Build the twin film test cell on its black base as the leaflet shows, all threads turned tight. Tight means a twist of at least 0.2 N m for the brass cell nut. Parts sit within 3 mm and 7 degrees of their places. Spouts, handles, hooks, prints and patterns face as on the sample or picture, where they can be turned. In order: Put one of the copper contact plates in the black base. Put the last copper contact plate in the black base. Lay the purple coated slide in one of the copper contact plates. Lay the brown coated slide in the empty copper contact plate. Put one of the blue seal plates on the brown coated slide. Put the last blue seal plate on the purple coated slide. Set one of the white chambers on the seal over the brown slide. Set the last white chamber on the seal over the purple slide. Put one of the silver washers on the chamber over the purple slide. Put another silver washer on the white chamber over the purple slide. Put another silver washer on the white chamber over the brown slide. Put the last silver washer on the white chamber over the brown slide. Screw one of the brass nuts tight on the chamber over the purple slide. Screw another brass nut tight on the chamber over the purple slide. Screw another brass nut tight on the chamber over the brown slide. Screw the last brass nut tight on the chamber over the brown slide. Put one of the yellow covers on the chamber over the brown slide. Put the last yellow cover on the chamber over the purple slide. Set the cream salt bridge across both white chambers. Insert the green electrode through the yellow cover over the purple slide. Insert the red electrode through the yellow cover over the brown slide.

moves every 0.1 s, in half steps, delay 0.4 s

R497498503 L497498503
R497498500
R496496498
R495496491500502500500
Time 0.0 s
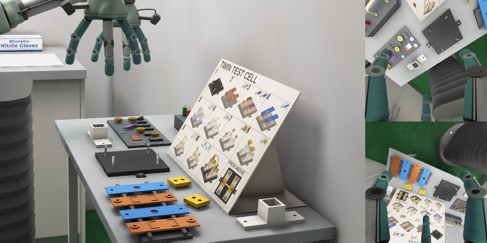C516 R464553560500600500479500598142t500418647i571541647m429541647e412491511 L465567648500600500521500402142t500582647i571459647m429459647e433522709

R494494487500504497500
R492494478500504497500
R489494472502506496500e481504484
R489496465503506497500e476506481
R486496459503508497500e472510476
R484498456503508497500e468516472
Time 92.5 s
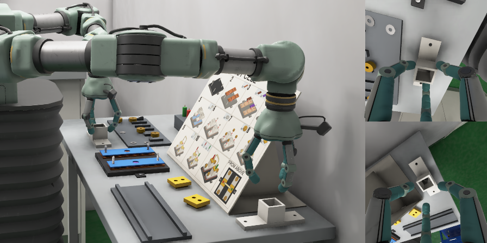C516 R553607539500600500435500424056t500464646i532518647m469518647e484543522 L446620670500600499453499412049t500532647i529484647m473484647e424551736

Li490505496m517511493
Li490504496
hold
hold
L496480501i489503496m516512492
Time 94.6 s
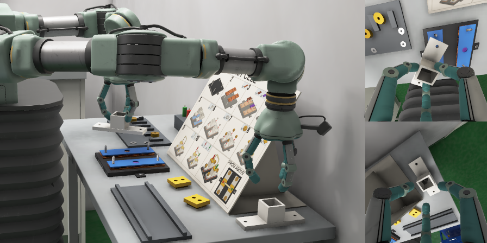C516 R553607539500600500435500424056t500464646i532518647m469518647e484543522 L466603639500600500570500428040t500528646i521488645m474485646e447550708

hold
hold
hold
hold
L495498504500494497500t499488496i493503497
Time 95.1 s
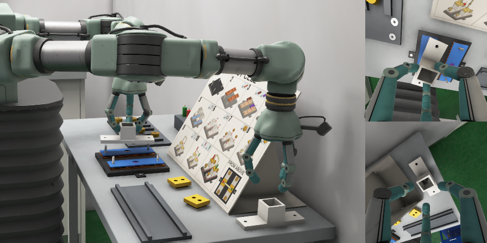C516 R553607539500600500435500424056t500464646i532518647m469518647e484543522 L471608632499600500588501452040t500528646i520487645m473485646e452555699

L495500507500488497500
L494502508500484497500
L495504507502482499500
L495504507502482499500
L494502505502484499500
L495500504t499488496i494502498
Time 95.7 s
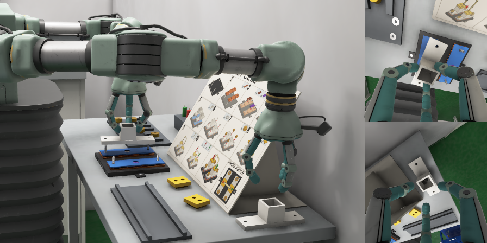C516 R553607539500600500435500424056t500464646i532518647m469518647e484543522 L471608633501600500590499456040t500528646i521487645m473485646e451556700

L496498501500496500500
hold
hold
hold
L498500501
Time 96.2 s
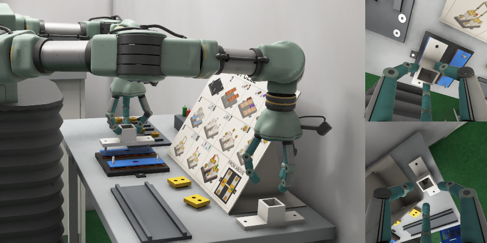C516 R553607539500600500435500424056t500464646i532518647m469518647e484543522 L470610634502600502594499467040t500528646i521487645m473485646e451557700

L498506501
L497508503
L497510503
L496508501
L497510500
L497508500
L497510503
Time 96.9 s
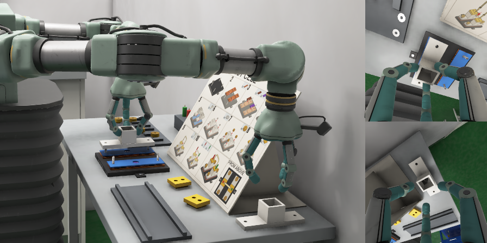C516 R553607539500600500435500424056t500464646i532518647m469518647e484543522 L470611634501600502594499467040t500528646i521487646m473485646e451558700

L497508503
L496508501t499488495i494502498m515514492
L497504500
hold
hold
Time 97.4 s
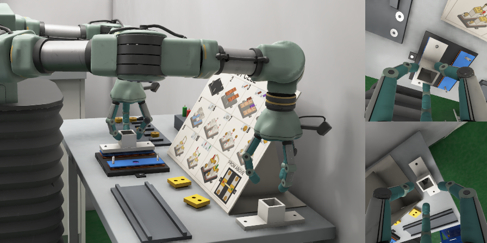C516 R553607539500600500435500424056t500464646i532518647m469518647e484543522 L470614634501600502594499467040t500528646i521487646m473485646e451560700

L497500503t499492497i496501499m510509495
Lt500498500i499500500m503502500
Lt500501500i501499500m499500500
Lt500502500i502499500m498499500
Lt500503500i503498500m497499500
Lt500505500i507496500m496498500
L497498500t500509500i510495500m494496500
Lt500507500i509496500m496497500
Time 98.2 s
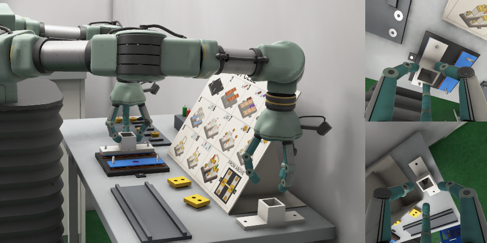C516 R553607539500600500435500424056t500464646i532518647m469518647e484543522 L470615634501600501594499467042t500529646i521486646m472485646e451561701

Li506497500m498498500
Li503499501
L498496501
L498490501
L498480501
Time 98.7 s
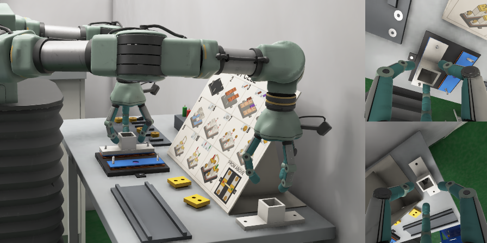C516 R553607539500600500435500424056t500464646i532518647m469518647e484543522 L470616634501600501594499467059t500538646i530482646m466481646e451562700

L496470501497500500500
L496464501
L497466503
L498472501498500501500
L498482501
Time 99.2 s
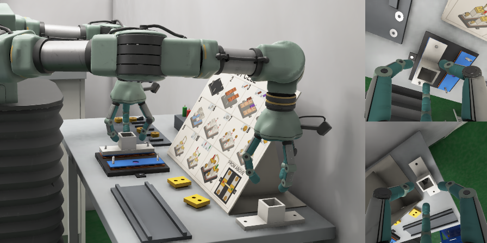C516 R553607539500600500435500424056t500464646i532518647m469518647e484543522 L470614634501600501594499467062t500539646i533481647m466481646e451561700

hold
hold
hold
hold
hold
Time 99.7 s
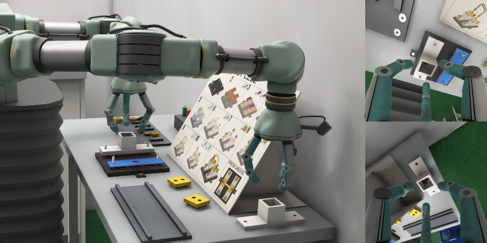C516 R553607539500600500435500424056t500464646i532518647m469518647e484543522 L470608634501600500594499467062t500539646i533481647m466481646e451557701

L496498501
hold
hold
L497498503
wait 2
R496510501 L495480507t500499501i498501500m501500501
R495524504 L491466518t500491501i491505500m508504501
R495540504 L485464550t500489500i490506500m510506500
R495544504 L476478583t500487500i489506500m511506500
R495542504 L468492611500502500500t500487500i489506500m511507500e444500595
R495536504e508522512 L465502622t500488500i489506500m511506500e431508601
R496528501 L463508623t500488500i490506500m511507500
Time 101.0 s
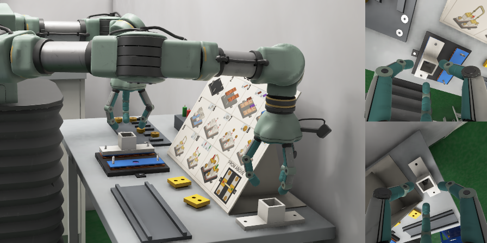C516 R553609539500600500435500424056t500464646i532518647m469518647e484544522 L470605635501600500594499467058t500537647i531482647m467481647e450555702

R497518500 L463508623501502502500t500496499i496503498m505503498
L463510623t500492497i491506495m510506495
R496502501t500504500i496498500m504498500 L465508622501502502500t500498499i498501499m503501499
Rt500505500 L466506618500502500500t500494498i493504497m507504497
Ri496498500m504497500 L467506609500502500500t500492496i490506495m510506495
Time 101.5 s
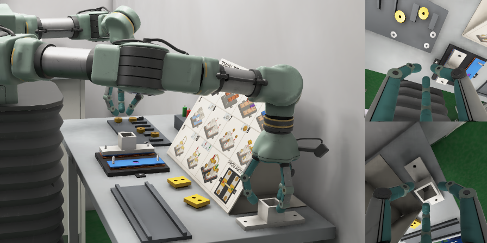C516 R553619540500600500435500424056t500464646i532518647m469518647e485549522 L464603659501600500594499466021t500517647i516491647m483490647e437554724

Rt500505500i496498500m504497500 L474506587t500501501i501499502m499499502
Rt500504500i496498500m504497500 L481504561t500501501i501499501m500500501
Rt500502500i496497500m500499500 L490500532t500505503i505497503m495497503
Rt500504499i494497498m506496498 Lt500503502i503498502m497498502
Rt500509497i488493495m512493495 Lt500502501
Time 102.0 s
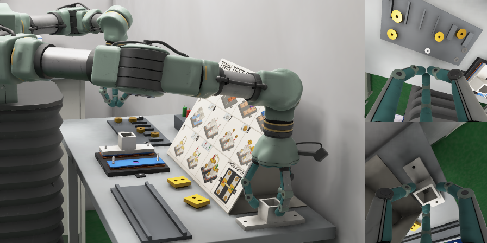C516 R553620540500600500435500424049t500468646i528516647m472516647e485550522 L456606687500600500594499465001t500509644i507496643m493496643e414553743

Rt500513495i484491492m518490492
Ri485491493
hold
Ri486492495
R496492501m515489494
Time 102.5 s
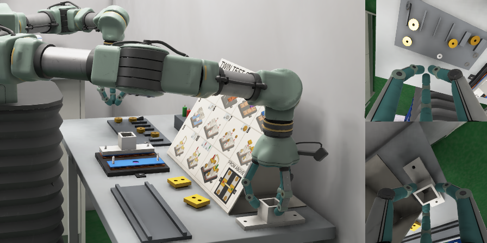C516 R553620540500600500435500424044t500470647i525515646m474515647e485550522 L454607695500600500593500464010t500513647i511494646m489494646e406553747

R496476501
R497454500
R497428500
R496410501
R496400501
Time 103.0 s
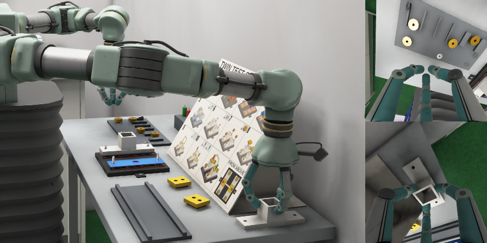C516 R553620540500600500435500424041t500471646i524514646m475515646e485549522 L454607695500600500593500464010t500513646i511493647m489493647e407553747

R496398501
R494400500
R489402499
R465410490
R438424482m514488493
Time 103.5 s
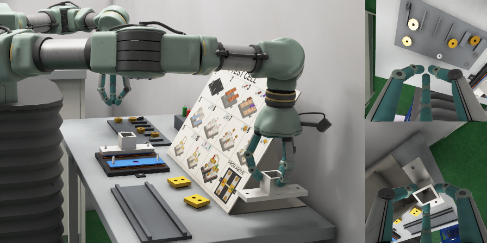C516 R553603540500600500435500424041t500471646i524514646m475515646e484541522 L454607695500600500593500464010t500513646i511493647m489493647e407553747

R408452481
R390480491
R389504526
R398516563
R413520592
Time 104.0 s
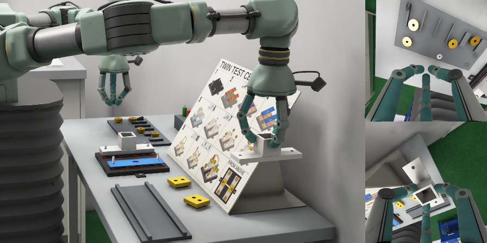C516 R546583537500600499435500424041t500471646i524514646m475515646e479530518 L454607695500600500593500464010t500513646i511493647m489493647e407553747

R421522604
R423522607501500502500
R419522606
R421520604
R421520604t500513495i488492494
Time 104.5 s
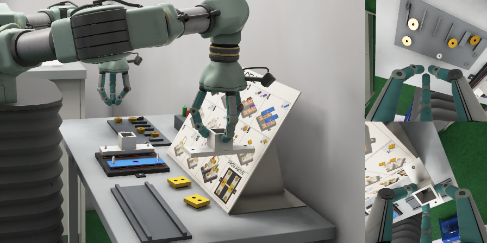C516 R521586551501600499435500424041t500471646i523514646m474514646e469531503 L454607695500600500593500464010t500513646i511493647m489493647e407553747

R423520604
R423522604
R423522604
R422522603501502502500
R422520603e545508590
